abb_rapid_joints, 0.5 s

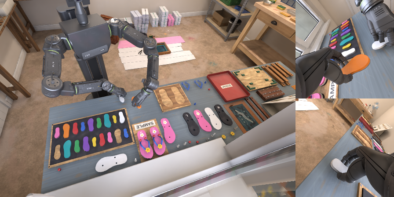R joints 82 30 -115 114 48 -34 35, 401 20 778, 0 0 -100, 35 94 0, 24, tips 13 20 104, 20 57 105, 6 57 105, -8 35 52, -18 33 47. L joints 82 25 -98 65 124 -59 -63, 568 58 842, -8 0 -100, 0 100 0, 27, tips 13 -19 104, 20 -59 105, 5 -59 105, -8 -35 52, -18 -34 47. Torso joints 671. Base. Camera 1032 -257 1678, -44 39 -81, 61 79 5
T_ROB_R: MoveAbsJ [81.5,29.8,-114.6,113.6,48.5,-34.0,34.5], vmax, fine, tool0;
T_ROB_R: g_MoveTo 24.3;
T_ROB_R: Set_thumb [12.6,20.0,104.3];
T_ROB_R: Set_index [20.3,57.2,104.9];
T_ROB_R: Set_middle [5.8,56.6,105.2];
T_ROB_R: Set_ring [-8.2,34.6,51.9];
T_ROB_R: Set_little [-18.3,33.0,47.4];
T_ROB_L: MoveAbsJ [82.1,25.2,-98.1,64.6,124.1,-59.1,-62.5], vmax, fine, tool0;
T_ROB_L: g_MoveTo 27.1;
T_ROB_L: Set_thumb [12.8,-19.4,104.3];
T_ROB_L: Set_index [20.3,-59.1,105.3];
T_ROB_L: Set_middle [5.2,-59.2,105.1];
T_ROB_L: Set_ring [-8.1,-34.5,52.1];
T_ROB_L: Set_little [-18.0,-33.8,46.6];
Set_torso [671.1];
Set_base [0.0,0.0,0.0];

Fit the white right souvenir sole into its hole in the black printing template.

T_ROB_R: MoveAbsJ [98.2,44.9,-122.3,120.4,77.6,-26.9,3.5], vmax, fine, tool0;
T_ROB_R: g_MoveTo 9.1;
T_ROB_R: Set_thumb [12.7,24.0,103.6];
T_ROB_R: Set_index [20.0,56.3,105.3];
T_ROB_R: Set_middle [5.6,54.1,104.4];
T_ROB_R: Set_ring [-8.2,34.7,51.7];
T_ROB_R: Set_little [-18.0,32.9,47.7];
T_ROB_L: MoveAbsJ [84.1,31.7,-101.6,85.2,116.9,-49.2,-48.4], vmax, fine, tool0;
T_ROB_L: g_MoveTo 12.3;
T_ROB_L: Set_thumb [12.6,-22.0,104.3];
T_ROB_L: Set_index [19.6,-57.8,105.2];
T_ROB_L: Set_middle [5.1,-57.8,104.6];
T_ROB_L: Set_little [-17.8,-33.9,46.5];
Set_base [0.0,-0.1,0.0];
